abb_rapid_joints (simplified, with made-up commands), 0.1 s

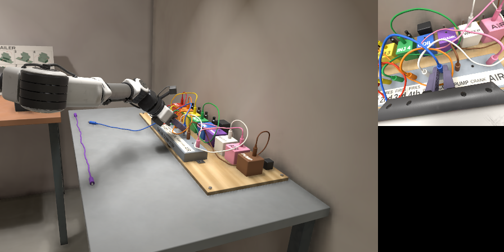R joints 36 90 -101 107 -140 52 69, 860 205 76, 71 29 -64, 38 -93 0, 11. Torso joints 629. Base. Camera 839 -816 443, 4 94 -33, 100 -2 6
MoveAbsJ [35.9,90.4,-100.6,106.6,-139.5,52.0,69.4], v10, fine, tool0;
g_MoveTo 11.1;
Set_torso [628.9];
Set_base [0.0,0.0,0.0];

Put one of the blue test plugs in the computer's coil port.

MoveAbsJ [35.9,89.8,-101.0,106.4,-140.4,51.9,69.6], v30, fine, tool0;
g_MoveTo 0.5;
